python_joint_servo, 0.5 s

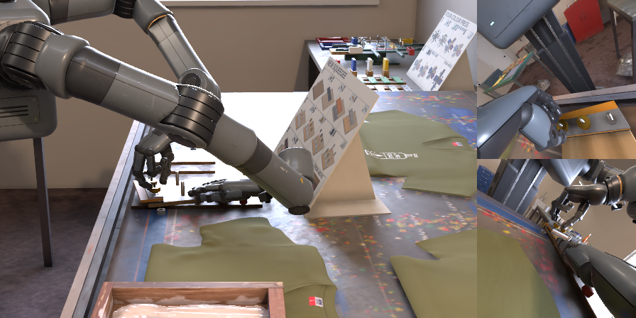R joints 60 46 -95 61 -29 74 53, 480 -103 -23, -18 27 -95, -54 78 32, 28, tips 58 103 74, 33 143 96, 6 152 103, -22 144 97. L joints 94 35 -112 95 -39 62 64, 340 -27 66, 0 0 -100, 96 26 0, 25, tips 17 -26 124, 25 -67 124, 6 -67 125, -13 -40 66. Torso joints 692. Base. Camera -84 -1615 657, 35 88 -32, 93 -37 0
right.servo_j([1.052, 0.801, -1.665, 1.063, -0.499, 1.291, 0.931])
right.gripper.move(0.028)
right.move_thumb(0.058, 0.103, 0.074)
right.move_index(0.033, 0.143, 0.096)
right.move_middle(0.006, 0.152, 0.103)
right.move_ring(-0.022, 0.144, 0.097)
left.servo_j([1.640, 0.609, -1.956, 1.654, -0.689, 1.077, 1.123])
left.gripper.move(0.025)
left.move_thumb(0.017, -0.026, 0.124)
left.move_index(0.025, -0.067, 0.124)
left.move_middle(0.006, -0.067, 0.125)
left.move_ring(-0.013, -0.040, 0.066)
torso.move(0.692)
base.move(0.000, 0.000, 0.000)

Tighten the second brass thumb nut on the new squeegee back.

right.servo_j([1.054, 0.800, -1.669, 1.063, -0.505, 1.284, 0.935])
right.move_thumb(0.059, 0.103, 0.074)
right.move_middle(0.006, 0.152, 0.100)
left.servo_j([1.624, 0.825, -2.015, 1.886, -0.663, 0.632, 1.560])
left.move_thumb(0.017, -0.025, 0.124)
